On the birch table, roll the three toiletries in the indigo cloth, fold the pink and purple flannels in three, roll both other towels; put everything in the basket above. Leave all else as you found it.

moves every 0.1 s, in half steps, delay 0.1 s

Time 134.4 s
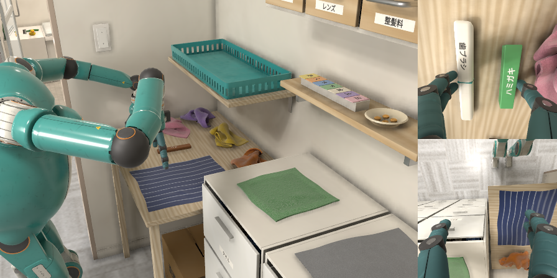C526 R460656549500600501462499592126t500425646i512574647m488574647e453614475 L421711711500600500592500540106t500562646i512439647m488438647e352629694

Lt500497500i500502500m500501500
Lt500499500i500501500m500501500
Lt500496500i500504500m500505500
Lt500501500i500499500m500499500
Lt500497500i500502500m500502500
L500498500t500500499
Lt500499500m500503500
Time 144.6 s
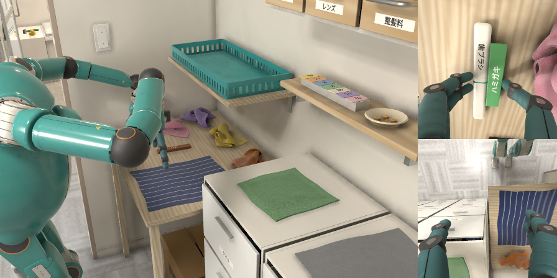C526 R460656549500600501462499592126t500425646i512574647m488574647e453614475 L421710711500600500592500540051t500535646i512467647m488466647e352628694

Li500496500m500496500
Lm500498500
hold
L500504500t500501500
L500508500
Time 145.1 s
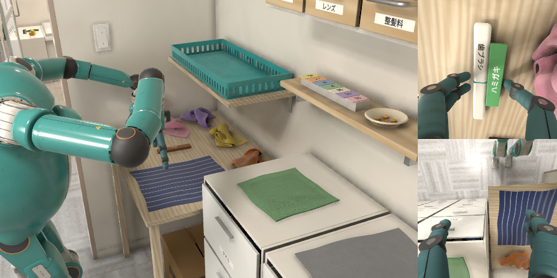C526 R460656549501600501462499592126t500425646i512574647m488574647e453614475 L421711711500600500592500540058t500538646i512463647m488463647e352628694

L500510500
L500510500
hold
L500502500
Lt500496500i500504500m500504500
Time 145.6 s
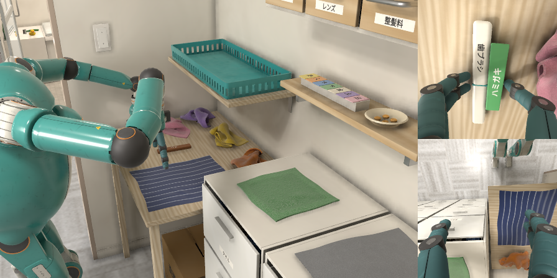C526 R460656549501600501462499592126t500425646i512574647m488574647e453614475 L421713711500600500592500540059t500538646i512463647m488463647e352629693

Lt500495500i500505500m500505500
Lt500495500i500505500m500505500
Lt500495500i500505500m500505500
Lt500495500i500505500m500505500
Lt500499500i500501500m500501500
Lt500496499i500503499m500503499
Lt500492498i500505499m500505499
Lt500490498i500507499m500507499
Li500507499m500507499
Lt500490498i500508499m500508499
hold
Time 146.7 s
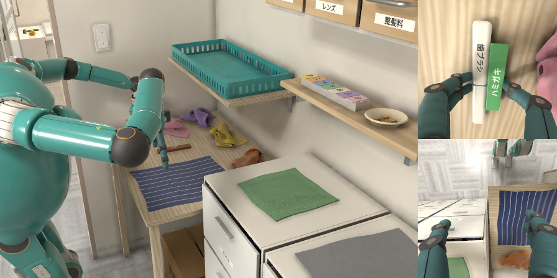C526 R460656549500600501462499592126t500425646i512574647m488574647e453614475 L421713711500600500592500540047t500533645i512468647m488468647e352629693

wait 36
Lt500491498
hold
hold
hold
hold
hold
hold
hold
L501488498
L500476496
L501462494
L501458494
L505462491
L504472489
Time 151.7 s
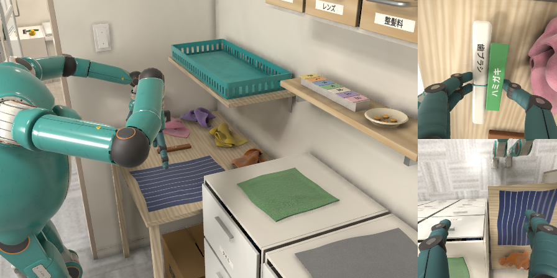C526 R460656549501600501462499592126t500425646i512574647m488574647e453614475 L421704710500600500592500540047t500533645i512468647m488468647e350625695

L507484483
L508496477
L512500466
L515500456
L519500444
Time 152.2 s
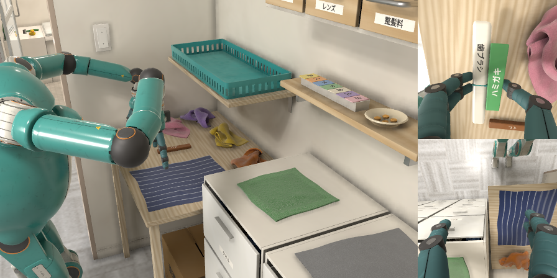C526 R460656549500600501462499592126t500425646i512574647m488574647e453614475 L424702703500600500592500540047t500533645i512468647m488468647e352624695

L523500437
L527500430
L529500422
L531500419
L534500414
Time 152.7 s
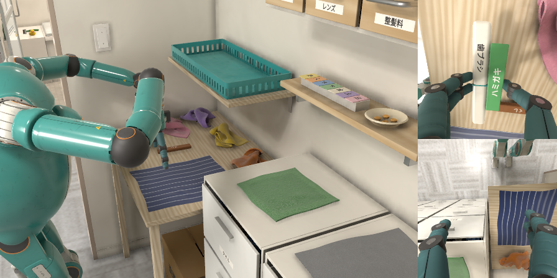C526 R460656549500600501462499592126t500425646i512574647m488574647e453614475 L431702684500600500592500540047t500533645i512468647m488468647e359627692

L534500409
L534500407i500507498
L537500404
L537500401
L536500403
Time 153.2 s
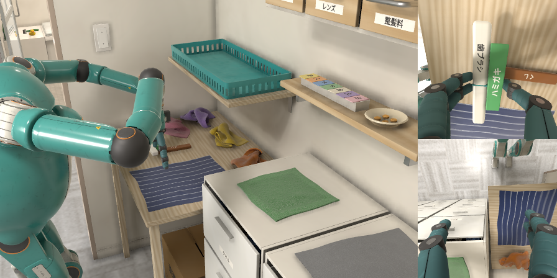C526 R460656549501600501462499592126t500425646i512574647m488574647e453614475 L440702658500600500592500540047t500533645i512469646m488468647e373632684

L535500405i500507499
L535498408
L536500410500502500500
L533500416
L529500420
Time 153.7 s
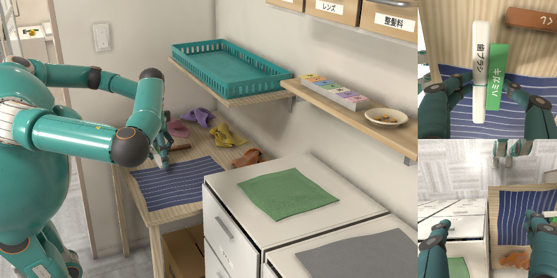C526 R460656549501600501462499592126t500425646i512574647m488574647e453614475 L450702632500600500592500539047t500533645i512468646m488468647e389635671

L527500426
L526500432
L521498441
L517498450
L513500459
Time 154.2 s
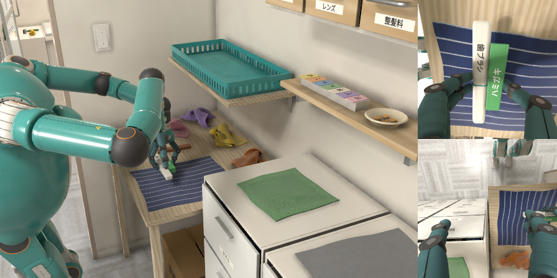C526 R460656549501600501462499592126t500425646i512574647m488574647e453614475 L457702613500600500592500539047t500533645i512468646m488468647e398636658

L510502469
L508510477
L505520482
L503532486
L502538488m500508498
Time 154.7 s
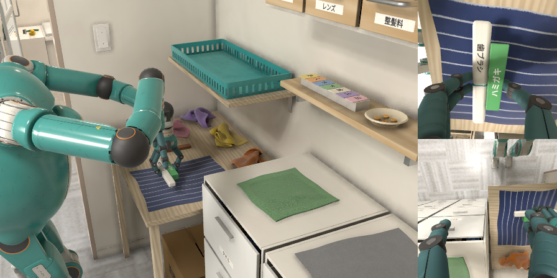C526 R460656549500600501462499592126t500425646i512574647m488574647e453614475 L459704606500600500592500539047t500533645i512468646m488468647e401638653

L500536491
L500526496
L501512498
Lm500507499
L500500500
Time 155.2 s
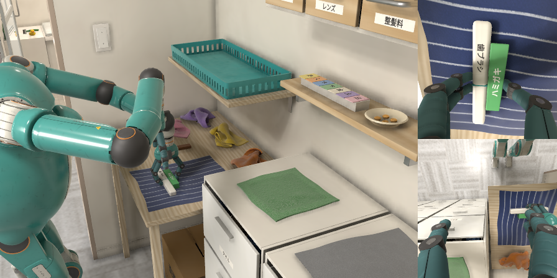C526 R460656549501600501462499592126t500425646i512574647m488574647e453614475 L460712604500600500592500539047t500533645i512468646m488468647e401641649

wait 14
Lt500494499i500505499m500505499
Lt500499500i500501500m500501500
Lt500501500i500499500m500499500
Lt500502500i500497500m500497500
Lt500503500i500496500m500496500
Lt500505500i500495500m500495500
hold
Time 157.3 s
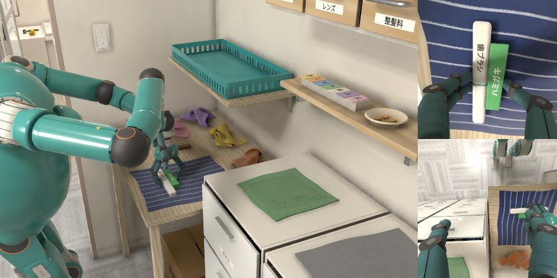C526 R460656549500600501462499592126t500425646i512574647m488574647e453614475 L460712604500600500592500539052t500535646i512466647m488466647e401641649

hold
Lt500501500
hold
L500494500
L501478503
L502462505
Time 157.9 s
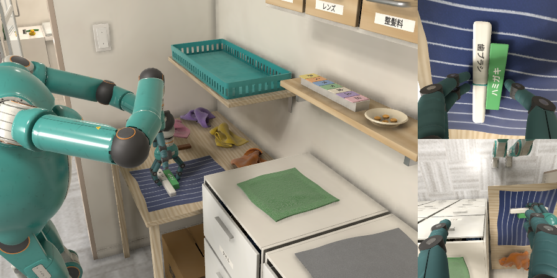C526 R460656549500600501462499592126t500425646i512574647m488574647e453614475 L460711604500600500592500539060t500539646i512462647m488462647e401640650

L501456507
L500462504
L501478503
hold
hold
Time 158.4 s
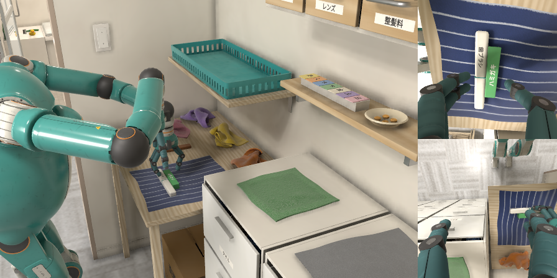C526 R460656549500600501462499592126t500425646i512574647m488574647e453614475 L460702606500600500592500539060t500539646i512462647m488462647e401636652

L501500503500512500500
L501500507500524500500t500499500i500501500m500501500
L499500513500528500500
L499500518500530500500
L501500523500530500500
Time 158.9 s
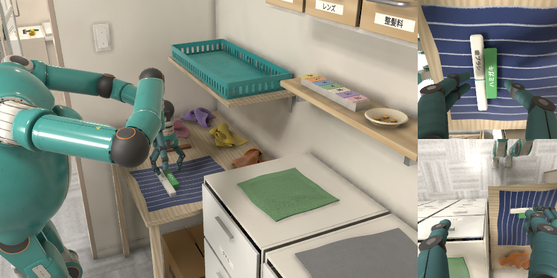C526 R460656549500600501462499592126t500425646i512574647m488574647e453614475 L460702608500600500597500522059t500539646i512463647m488463647e401635654

L502500529500528500500t500499500
L501502535500528500500m500501500
L501502539500528500500
L500500541500528500500t500496499i500503499m500503499
L500500546500528500500t500499500i500501500m500501500
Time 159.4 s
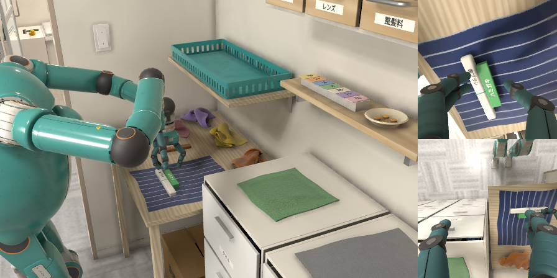C526 R460656549500600501462499592126t500425646i512574647m488574647e453614475 L460702617500600500600500495058t500538646i512463647m488463647e398634659

L501500548498528499500t500496500i500503500m500503500
L501500551500528500500t500499500i500500501m500501500
L501500551500528500500t500501500
L502500554500528500500t500501500i500501500
L503500557500528500500i500501500
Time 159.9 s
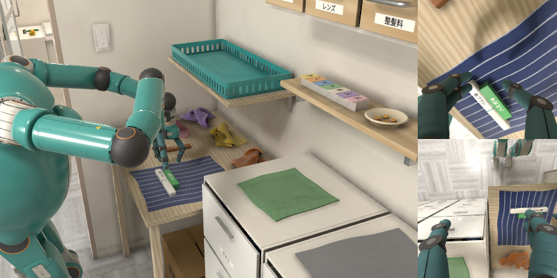C526 R460656549500600501462499592126t500425646i512574647m488574647e453614475 L461702631500600500595500468053t500536645i512465647m488466646e394632666

L501500556500528500500t500499500
L501500556500528500500
L501500556500528500500i500501500
L501500556500530500500m500501500
L499500555500530500500m500500501
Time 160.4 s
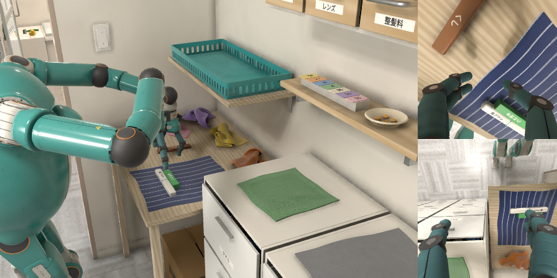C526 R460656549500600501462499592126t500425646i512574647m488574647e453614475 L461702646500600500582500443052t500535645i512466647m488466646e391630671

L500500553500528500500m500501500
L502500549500528500500i500501500
L501500548500528500500t500496499i500504499m500503499
L500498546500528500500t500499500i500501500m500501500
L498500540500528500500t500496500i500503500m500503500
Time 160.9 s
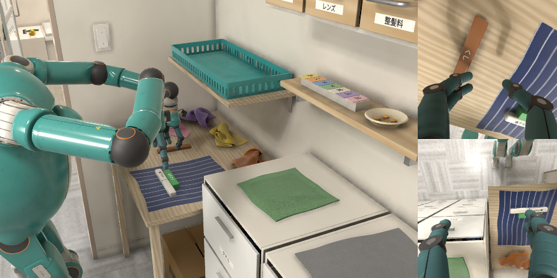C526 R460656549500600501462499592126t500425646i512574647m488574647e453614475 L461702661500600500564500423049t500534645i512468646m488467646e389629673

L500500537500528500500t500500501i500500501m500500501
L500500532500530500500
L500502530500528500500t500501500i500499500
L499510527500520500500
L497520521500512500500
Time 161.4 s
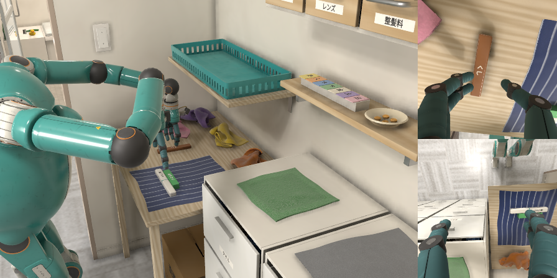C526 R460656549501600501462499592126t500425646i512574647m488574647e453614475 L461703670500600500541500409048t500533646i512468647m488467647e388628674

L497526517500510500500
L499524513500510500500
L499514506
hold
L500500500
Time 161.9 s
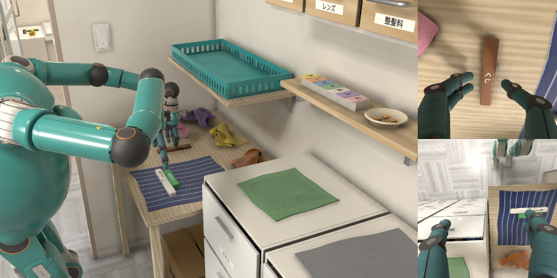C526 R460656549500600501462499592126t500425646i512574647m488574647e453614475 L460708674499600500534500406048t500533645i512468647m488467647e388631673

hold
Lt500499500i500501500m500502500
L501506498
L503512499m500501500
L503518499t500496499i500503499m500503499
L503520499499500497500t500498500i500503500
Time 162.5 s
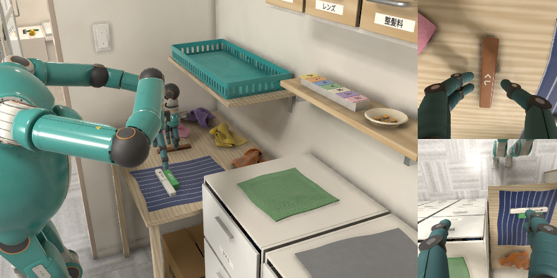C526 R460656549500600501462499592126t500425646i512574647m488574647e453614475 L461710673500600500534500406046t500532645i512469647m488469647e389632672

L501518498t500497499m500503499
L500514500t500501500i500499500m500500501
Lt500500501i500501500m500500501
hold
Li500501500
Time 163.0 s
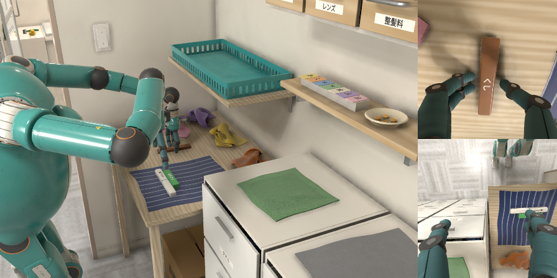C526 R460656549501600501462499592126t500425646i512574647m488574647e453614475 L461713673501600500534499406042t500530646i512471647m488471647e389634671

Lm500501500
Lt500497499i500503500m500503499
L500502500t500495499m500504499
Lt500492498i500505499m500506499
Lt500491498i500506499m500507499
Lt500495499i500504499m500505499
Lt500494499i500505499m500505499
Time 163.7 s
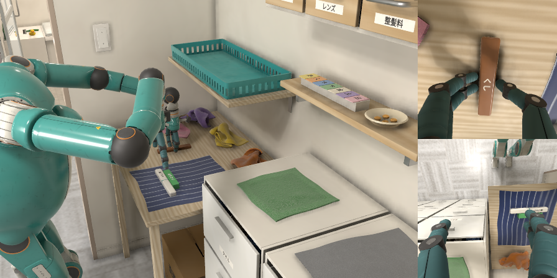C526 R460656549500600501462499592126t500425646i512574647m488574647e453614475 L461713673501600500534499406028t500522644i512477646m488477646e389634671

Lt500495499i500505499m500505499
hold
Lt500495499i500505499m500506499
hold
Lt500494498
hold
Lt500493498
L500498500
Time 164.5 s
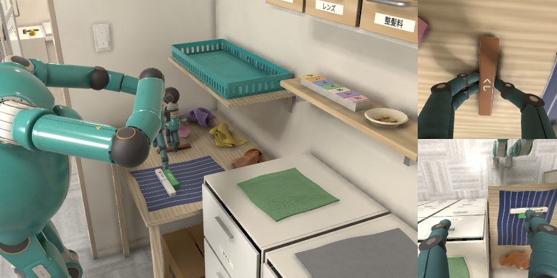C526 R460656549500600501462499592126t500425646i512574647m488574647e453614475 L461713673501600500534499406024t500520644i512479646m488479646e389634671

L501490498
L499478497500498500500
L498466495500496500500
L498460492500496500500
L499464490500496500500
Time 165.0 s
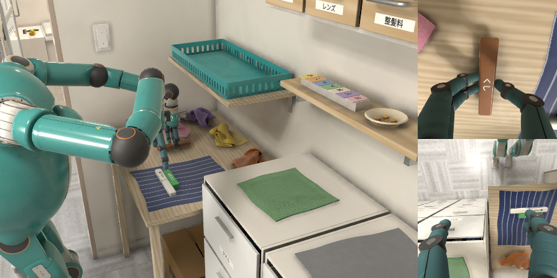C526 R460656549500600501462499592126t500425646i512574647m488574647e453614475 L461708672501600500536500407024t500520644i512479646m488479646e388631673

L500474488500494500500
L498484487499486502500
L497494485499476502500
L498498478500472500500
L497498473500472500500
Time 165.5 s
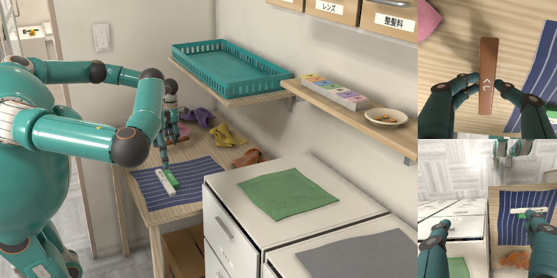C526 R460656549500600501462499592126t500425646i512574647m488574647e453614475 L460702668501600500551499414024t500520644i512479646m488479646e387628675

L497498469500472500500
L498498467500472500500
L498498462500472500500
L498498458500472500500
L498498453500472500500
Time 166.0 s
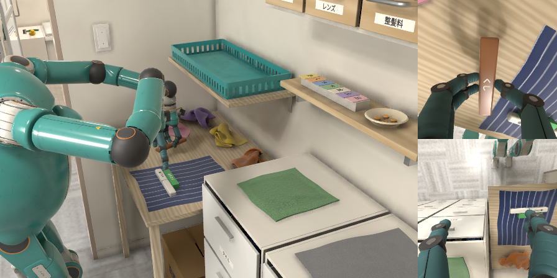C526 R460656549500600501462499592126t500425646i512574647m488574647e453614475 L460702658501600500572499431024t500520644i512479646m488479646e387629674

L497498452499472502500
L498498451499472502500
L499498449500472500500
L500498447500472500500
L500498447500470500500
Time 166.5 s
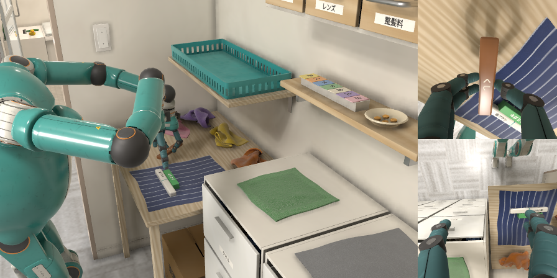C526 R460656549500600501462499592126t500425646i512574647m488574647e453614475 L459701644501600500588499453024t500520644i512479646m488479646e390630671

L500498447500470500500
L498500446500472500500
L498500446500472500500
L500500447500472500500
L500498450500472500500
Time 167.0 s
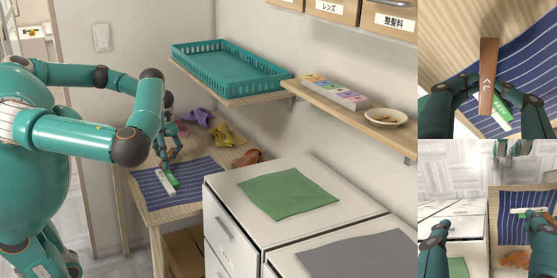C526 R460656549500600501462499592126t500425646i512574647m488574647e453614475 L459701629501600500598499479024t500520644i512479646m488479646e394631666

L500498450499472502500
L499500452499472502500
L499500456500472500500
L500500459500472500500
L502498460500472500500
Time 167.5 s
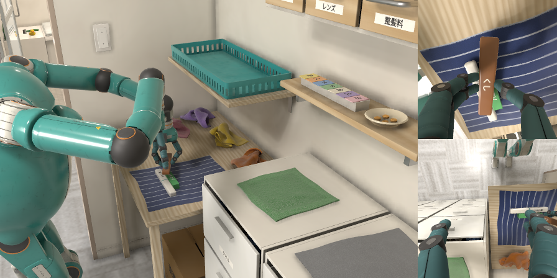C526 R460656549500600501462499592126t500425646i512574647m488574647e453614475 L459701616501600500600499506024t500520644i512479646m488479646e398633660

L502500464500472500500
L501500469500472500500
L501500473500472500500
L502502476500472500500
L502512480500480500500
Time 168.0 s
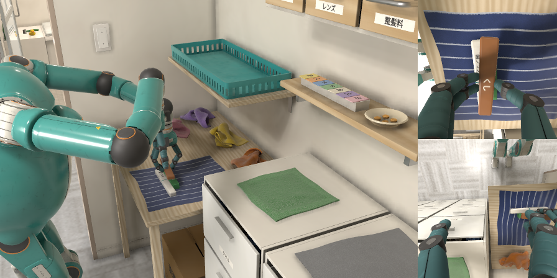C526 R460656549501600501462499592126t500425646i512574647m488574647e453614475 L459701607501600500594499533024t500520644i512479646m488479646e401635655

L503522483500490500500
L501526487500496500500
L500526491500496500500
L501516494
L501504498
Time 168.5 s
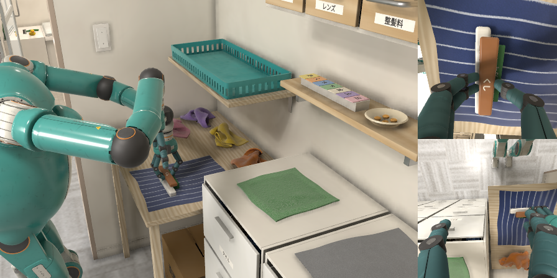C526 R460656549500600501462499592126t500425646i512574647m488574647e453614475 L459707604501600500592500539024t500520644i512479646m488479646e401638651

hold
hold
Lt500495499i500504500m500504499
Lt500498500i500501500m500502500
Lt500501500i500499500m500499500
Lt500502500i500498500m500498500
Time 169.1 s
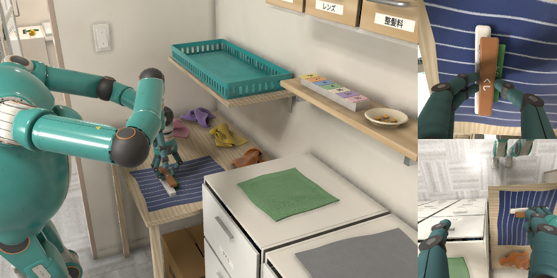C526 R460656549500600501462499592126t500425646i512574647m488574647e453614475 L460707604501600500592499538026t500521645i512478646m488478646e401638651

Lt500503500i500497500m500496500
Lt500504500i500496500m500496500
Lt500505500m500496500
Lt500505500i500497500
Lm500498500
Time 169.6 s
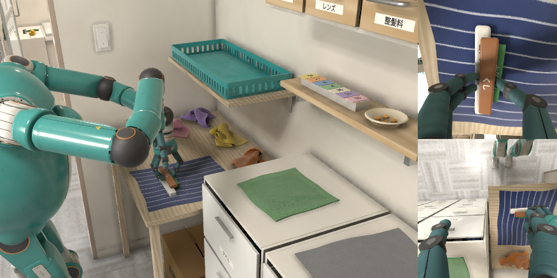C526 R460656549500600501462499592126t500425646i512574647m488574647e453614475 L460707604501600500592499538036t500526645i512474646m488473646e401638651

Li500498500
L500498500
L496486503
L495472504
L493466505t500501500
L493470505
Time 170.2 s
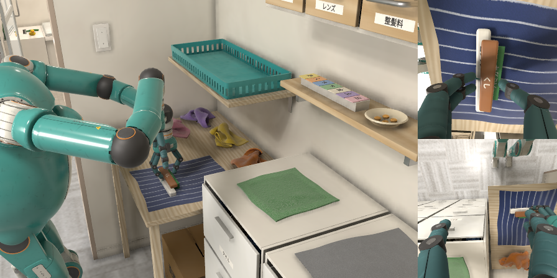C526 R460656549500600501462499592126t500425646i512574647m488574647e453614475 L459703605501600500592499538039t500528645i512472646m488472646e401635654

L495482504
L498494499
hold
hold
R499500502500490500500t500503500i500497500m500497500e499488497 L499500502
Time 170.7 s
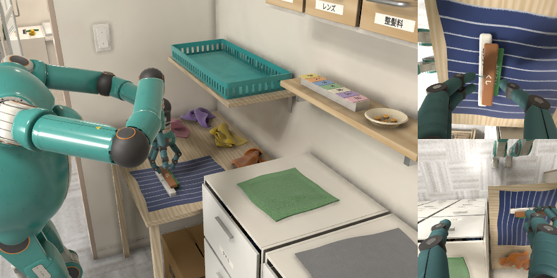C526 R460656549500600501462499592126t500425646i512574647m488574647e453614475 L458700605501600500592499538040t500529645i512472646m488472646e401634655

R499502502500478500500t500507503i500495502m500495502e499478497
R498504503500474500500t500503500i500497500m500497500 L495500504t500497500i500502500m500503500
R497508505500474500500t500505501i500497501m500497501 L494502506t500501500i500499500m500499500
R498512508500474500500t500515503i500488503m500488503 L493500508t500497500i500502500m500502500
R497514510500476500500t500502499i500497499m500497499 L492500507t500501500i500500501m500500501
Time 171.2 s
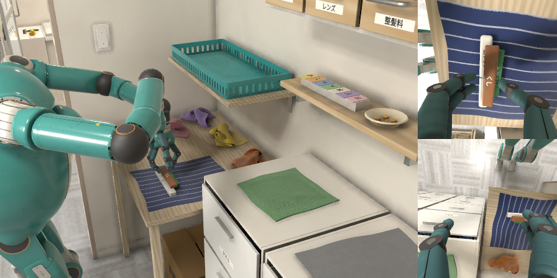C526 R459657549500600501446499584122t500430647i512569648m488569648e453612475 L457700606501600500592499538038t500528645i512473646m488474646e400634656

R496516511500476500500t500500498 L489500508t500500501i500501500m500500501
R495518513500474500500t500500497i500499497m500499497 L488500509m500499500
R494520515500474500500t500502500i500501500m500501500 L487500511502500501500
R493520517500476500500t500513502i500490502m500490502 L486500513t500499500m500500499
R493522517500476500500t500503500i500496500m500496500 L483500514
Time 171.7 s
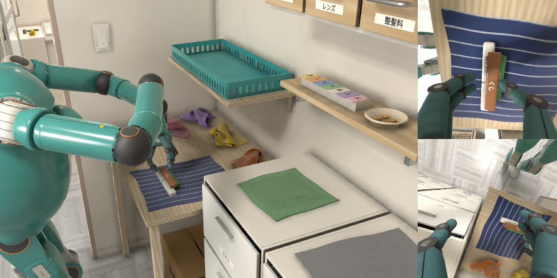C526 R458662553500600501425499567110t500437646i512564647m488564647e455616479 L454700609501600500592499538038t500528646i512474646m488473647e398634660

R493524517500476500500t500506499i500493499m500493499 L483500514
R492526518500474500500i500503499m500503499 L483500514
R492528518500474500500t500508500i500495500m500495500 L483500514t500499500
R492530518500476500500t500497499i500498499m500498499 L481500514i500501500m500501500
R492530518500476500500t500503499i500490499m500490499 L481500514
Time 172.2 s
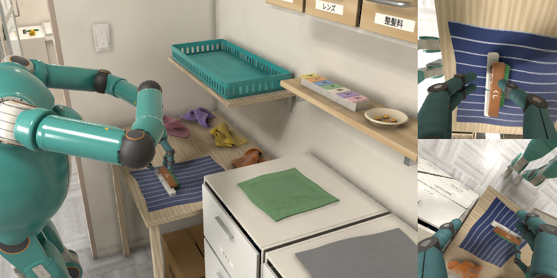C526 R456669558500600501412500547094t500447646i512557647m488557647e456620484 L449700613501600500592499538037t500527646i512474646m488473646e394635665

R493530521500474500500t500503500i500500499m500500499 L482500515
R493530521500474500500t500511501i500493501m500493501 L482500513i500499500m500499500
R492530518500476500500t500499500i500496500m500496500 L481500514i500501500m500501500
R492532518500476500500t500505499i500490500m500490500 L481500514
R492532518500474500500t500506499i500491500m500491500 L482500513i500501500
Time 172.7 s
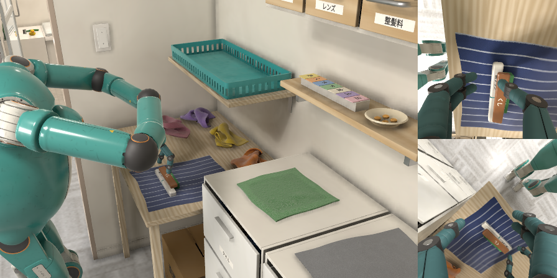C526 R453678564500600500403500524082t500450646i512549647m488549647e456625489 L444700617501600500592499538036t500527646i512474646m488474646e390634670

R492532518500474500500t500509500 L483502511t500499500i500499500m500499500
R492532518500476500500t500507500i500495500m500495500 L483500511i500501500m500501500
R493534517500476500500t500506500i500495500m500495500 L481500510
R494532515500474500500t500503500i500495500m500495500 L482500508i500501500
R495532513500474500500t500504500i500495500m500495500 L484502507i500499500m500499500
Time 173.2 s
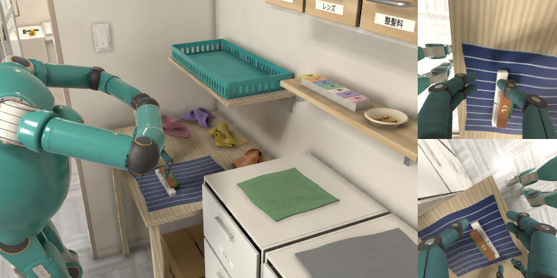C526 R451686568500600500400500502064t500459646i512541647m488541647e456629493 L439700620501600500592499538034t500526646i512475646m488475646e386634673

R495530513500476500500t500505500i500495500m500495500 L485500506i500500501m500501500
R495530513500476500500i500495500m500495500 L485500506
R496530511500474500500t500505500i500495500m500495500 L488500505i500501500
R496530507500476500500t500505500i500495500m500495500 L488502500m500499501
R496532507500482500500t500505500i500494500m500494500 L487508499t500496499i500503499m500502500
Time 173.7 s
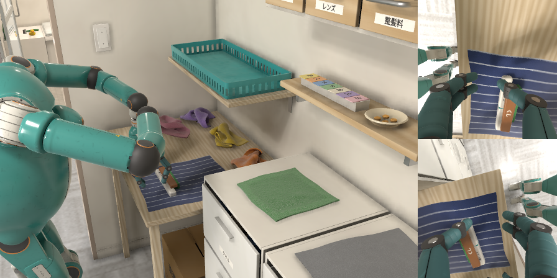C526 R450695572500600500403500475050t500466646i512533647m488533647e456634498 L435700621501600500592499538033t500526646i512475647m488476646e383634676

R496534507501488498500t500505500i500494500m500494500 L487514499t500498500i500501500m500501500
R495536504500492500500t500505500i500494500m500494500 L489520499t500497499i500502499m500502499
R497534505500492500500t500505499i500496499m500496499 L489524499t500501500i500499500m500500501
R497528505500490500500t500516496i500488497m500488497 L490522497t500497500i500502500m500502500
R497520501500492500500t500503499i500497499m500497499 L494516499t500494498i500504499m500505499
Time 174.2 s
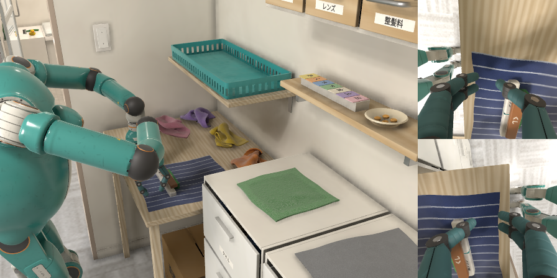C526 R449705574500600500406500465035t500473645i512525647m488526647e454638500 L431705621500600500592500538030t500524645i512477646m488477647e381637676

Rt500513496i500489497m500489497 L498510499t500492498i500506499m500507498
R500502500502498501500t500496502i500502501m500502501 Lt500502500i500499500m500499500
L500500500t500505502i500497501m500497501
R500500500i500505502m500505502
R500502500t500496501i500503501m500503501 L500500500t500503501m500497501
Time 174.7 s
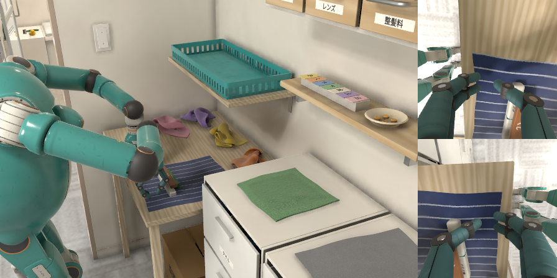C526 R449707574500600500408500462023t500480644i512520645m488520645e454639499 L431707621500600500592500538025t500521644i512479646m488479646e381638676

R500510500 L498510499
R497520501t500498500i500502500m500502500 L498520499499500502500t500502500i500498500
R497524501499500497500 L498526499m500499500
R500526500 L498526499
R500520500 L498520499
